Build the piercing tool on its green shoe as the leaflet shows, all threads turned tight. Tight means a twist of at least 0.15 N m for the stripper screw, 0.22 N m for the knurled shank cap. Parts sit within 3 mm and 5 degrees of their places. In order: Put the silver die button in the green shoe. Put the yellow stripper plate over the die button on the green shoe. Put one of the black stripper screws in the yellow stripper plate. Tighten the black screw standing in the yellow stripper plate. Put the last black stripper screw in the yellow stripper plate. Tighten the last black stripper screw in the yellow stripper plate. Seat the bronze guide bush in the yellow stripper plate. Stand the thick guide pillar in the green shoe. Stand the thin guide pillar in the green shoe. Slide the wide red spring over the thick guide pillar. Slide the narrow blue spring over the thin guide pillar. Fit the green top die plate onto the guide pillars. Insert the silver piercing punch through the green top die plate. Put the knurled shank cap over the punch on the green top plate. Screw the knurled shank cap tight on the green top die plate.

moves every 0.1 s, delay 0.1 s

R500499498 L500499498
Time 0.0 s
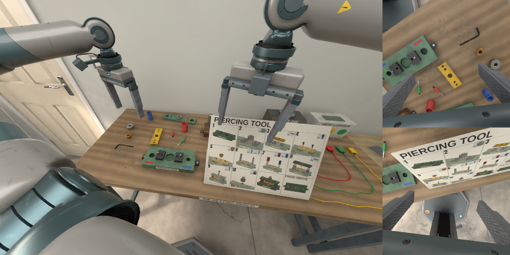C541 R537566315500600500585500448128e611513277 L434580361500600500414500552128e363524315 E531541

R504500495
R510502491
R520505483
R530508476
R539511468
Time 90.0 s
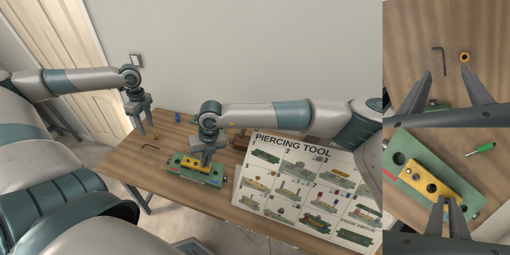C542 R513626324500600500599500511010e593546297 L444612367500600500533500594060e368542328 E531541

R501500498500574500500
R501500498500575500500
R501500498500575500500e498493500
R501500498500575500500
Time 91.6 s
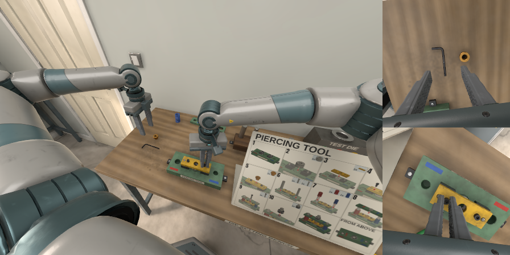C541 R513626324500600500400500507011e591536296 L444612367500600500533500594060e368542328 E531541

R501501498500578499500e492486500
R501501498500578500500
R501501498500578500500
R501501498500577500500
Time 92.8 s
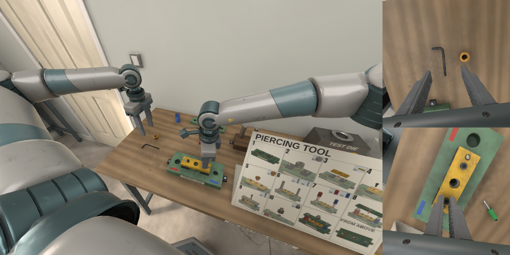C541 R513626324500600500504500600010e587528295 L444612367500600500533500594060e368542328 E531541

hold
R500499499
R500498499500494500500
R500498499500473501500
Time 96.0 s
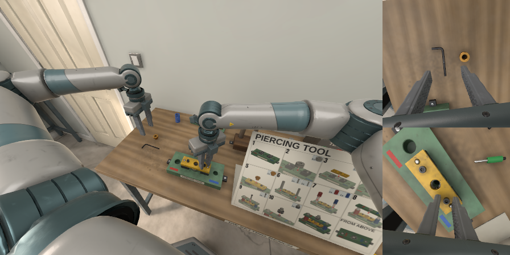C542 R513626324500600500589500546023e593547297 L444612367500600500533500594060e367542328 E531541

hold
R500499499500500500477
hold
hold
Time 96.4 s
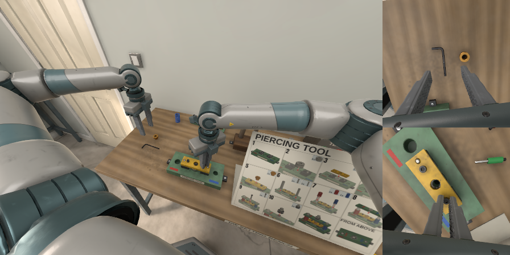C542 R513626324500600500589500546011e593547297 L444612367500600500533500594060e367542328 E531541

hold
R500499499500501500500
R500499499500517500500
R500499499500539500500
R500500499500559500500
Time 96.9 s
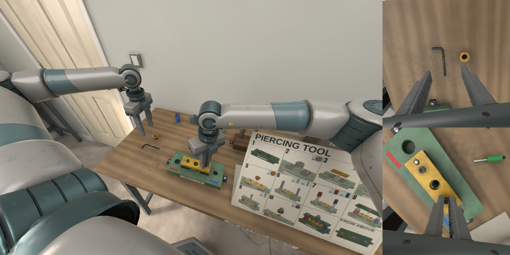C541 R513626324500600500592500539010e593547297 L443612367500600500533500594060e367542328 E531541

R500500499501569500500
R500500499501573500500e498493500
R500500499501574500500
R500500499500574500500
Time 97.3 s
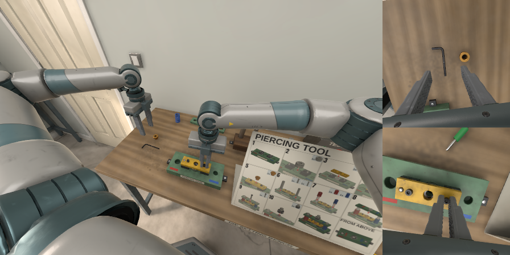C541 R513626324500600500594500465011e593546297 L444612367500600500533500594060e367542329 E531541

R500500499500574500500
R500500499500574500500
R500500499500574500500
R500500499501574500500e497491500
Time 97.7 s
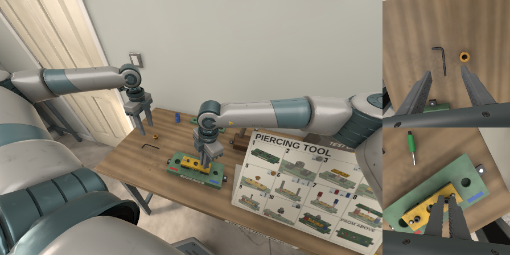C541 R513626324500600500538500407010e592544297 L444612367500600500533500594060e368542328 E531541

R501500499501574500500
R501500499500574500500
R501500499500574500500
R501500499500575499500
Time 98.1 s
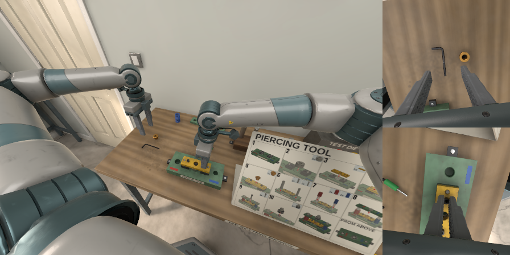C541 R513626324500600500457500410010e592541297 L444612367500600500533500594060e368542328 E531541

R501500499500575499500
R501500499500574499500
R501500499501574500500e495489500
R501500498501574500500
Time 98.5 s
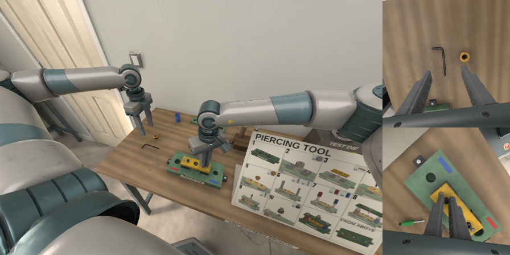C541 R513626324500600500404500471010e591539297 L444612367500600500533500594060e368542328 E531541

R501500498501574500500
R501501498500574499500
R501501498500575499500
R501501498500576500500
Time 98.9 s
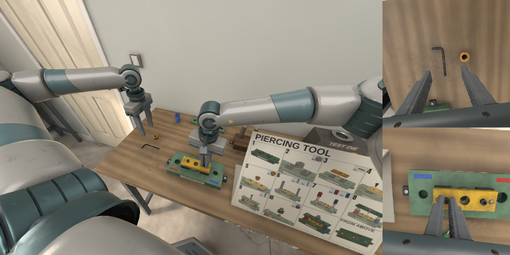C541 R513626324500600500414500551010e590535296 L444612367500600500533500594060e368542328 E531541

R500501498500577500500e492485499
R500501498500577500500
R500501498500561500500
R500501498500537500500
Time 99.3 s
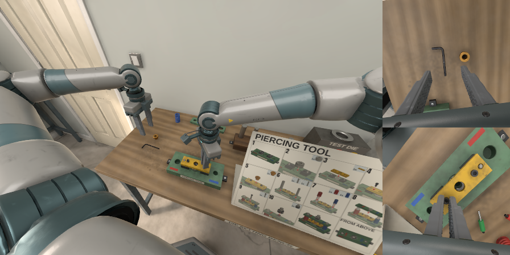C541 R513626324500600500483500598010e588530296 L444612367500600500533500594060e367542329 E531541

hold
hold
hold
hold
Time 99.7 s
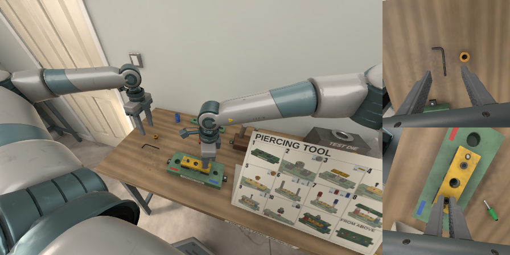C541 R513626324500600500505500600010e587528296 L444612367500600500533500594060e368542329 E531541

R500501499500500500513
hold
R500500499
hold
R500498498500492500500
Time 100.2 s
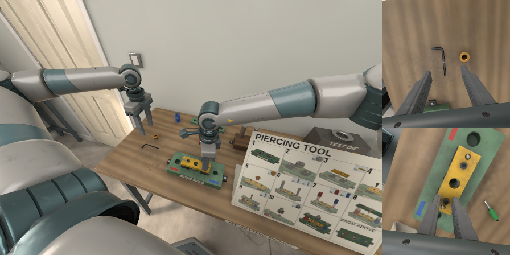C542 R513627324500600500505500600023e587528296 L444612367500600500533500594060e368542328 E531541

R500499498500471500500
R500499499500448500500
R501499499500431500500
R501499500500425500500
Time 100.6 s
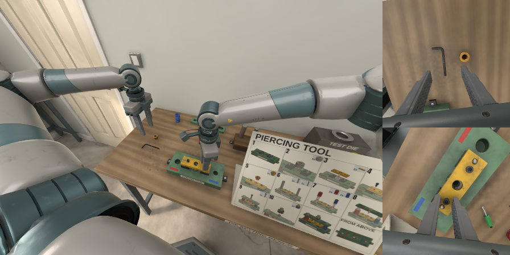C541 R513626324500600500480501598023e588530296 L444612367500600500533500594060e368542328 E531541

R501499500501424500500
R500500499500425500500
R500499498500425500500
R499499498500426500500
